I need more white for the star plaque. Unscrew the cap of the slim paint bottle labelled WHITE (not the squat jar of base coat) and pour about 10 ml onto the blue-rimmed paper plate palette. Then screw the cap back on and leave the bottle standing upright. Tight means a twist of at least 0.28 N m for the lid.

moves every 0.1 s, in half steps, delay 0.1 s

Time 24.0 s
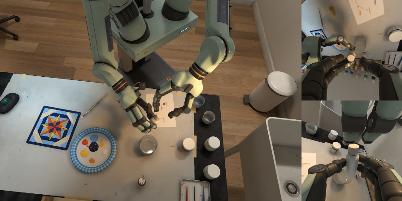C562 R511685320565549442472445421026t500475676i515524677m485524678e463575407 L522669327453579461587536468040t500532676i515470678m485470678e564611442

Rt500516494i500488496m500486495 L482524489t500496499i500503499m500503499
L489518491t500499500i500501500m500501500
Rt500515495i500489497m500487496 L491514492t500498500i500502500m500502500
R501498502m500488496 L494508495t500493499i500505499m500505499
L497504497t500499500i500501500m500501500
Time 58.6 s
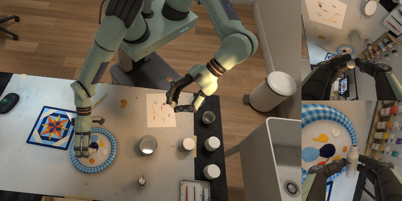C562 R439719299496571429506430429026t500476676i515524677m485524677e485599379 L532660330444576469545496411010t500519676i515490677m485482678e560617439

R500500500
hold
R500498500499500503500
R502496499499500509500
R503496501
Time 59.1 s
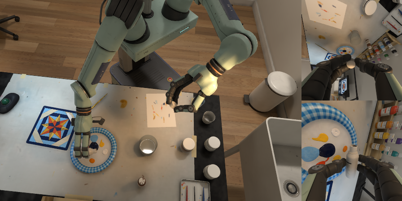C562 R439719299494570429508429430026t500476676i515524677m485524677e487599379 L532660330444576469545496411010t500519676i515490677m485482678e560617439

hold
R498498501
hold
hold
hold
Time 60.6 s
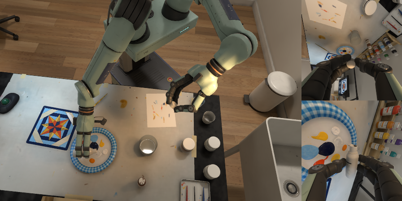C562 R439718299491569428512429430026t500476676i515524677m485524677e491600379 L532660330444576469545496411010t500519676i515490677m485482678e560617439

hold
R503498501499500503500 Li500509496m500522490
hold
hold
hold
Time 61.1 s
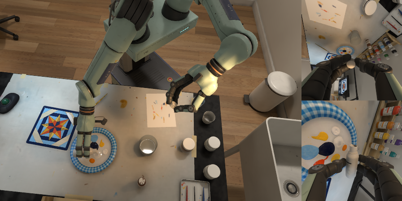C562 R440718299490569428513429431026t500476676i515524677m485524677e492600379 L532660330444576469545496411010t500519676i515490677m485482678e560617439

hold
R500500500
hold
hold
R500498500501500502500
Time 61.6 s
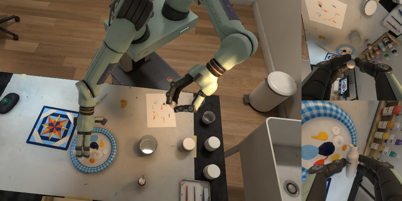C562 R440718299490569428513429431026t500476676i515524677m485524677e492600379 L532660330444576469545496411010t500519676i515490677m485482678e560617439

hold
hold
hold
hold
R501498502501500502500
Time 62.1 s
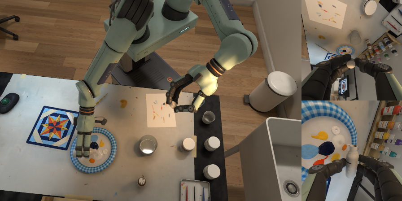C562 R439718299490569428513429430026t500476676i515524677m485524677e493600379 L532660330444576469545496411010t500519676i515490677m485482678e560617439

R501498502499500503500e520508498
R503498501499500503500e520510498
R502500499e510506499
Re502500499
hold
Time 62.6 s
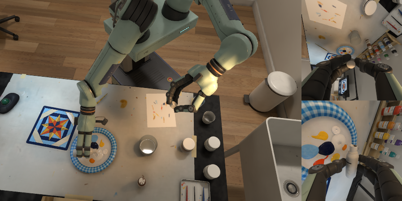C562 R440718299489568428514429431026t500476676i515524677m485524677e496602379 L532660330444576469545496411010t500519676i515490677m485482678e560617439

hold
hold
hold
hold
hold
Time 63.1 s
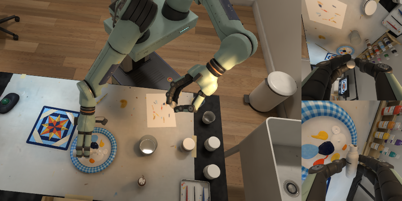C562 R440718299489568428514429431026t500476676i515524677m485524677e496602379 L532660330444576469545496411010t500519676i515490677m485482678e560617439

hold
hold
hold
R500498500501500502500
R500500500500500500500
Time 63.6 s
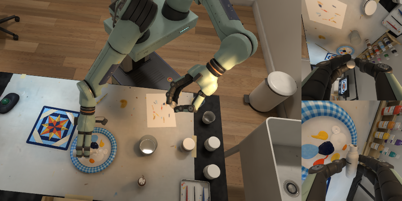C562 R439718299488569428515430430026t500476676i515524677m485524677e496602379 L532660330444576469545496411010t500519676i515490677m485482678e560617439

R498504501502500487500
R496510499502500474500
R492512501502500468500
R496512499504500467500
R498502501504498467500
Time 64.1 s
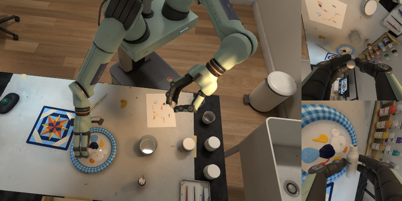C562 R439721299503571430499430429026t500476676i515524677m485524677e480600378 L532660329443576469545496411010t500519676i515490677m485482678e560617439

R496492501504498467500
R496486501504500467500
R498486501504500467500
R500488500504498467500
R500490500502498468500
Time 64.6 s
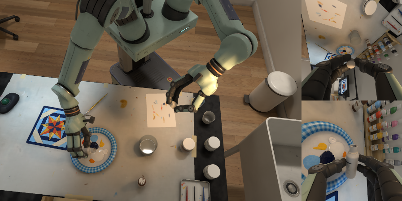C562 R439718299524570432479436426026t500476676i515524677m485524677e465599379 L532660330443576469545496411010t500519676i515490677m485482678e560617439

R502492499502500468500
R503492501503500470500
R501494502502500480500
hold
hold
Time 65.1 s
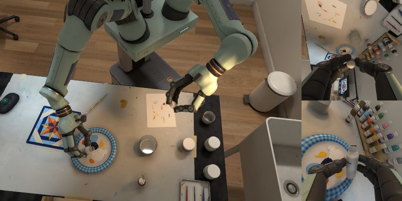C562 R440717299538565434466443425026t500476676i515524677m485524677e458602378 L532660330444576469545496411010t500519676i515490677m485482678e560617439

hold
hold
hold
hold
hold
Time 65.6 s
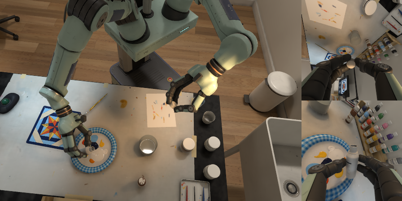C562 R440717299538565434467443425026t500476676i515524677m485524677e458602378 L532660330444576469545496411010t500519676i515490677m485482678e560617439

hold
R519486507501496489500
R540474514500492481500
R560466529498488480500
R577464543493484483500
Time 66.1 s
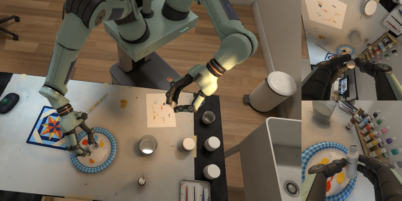C562 R447712303547560435465446424026t500476676i515524677m485524677e456599381 L532660329444576469545496411010t500519676i515490677m485482678e560617439

R587466548491482486500
R588468545494484487500 Lt500481492i500509497m500523489
R592466538494486489500
R594464531495486491500 L500500500500498500500
R595460527496488493500
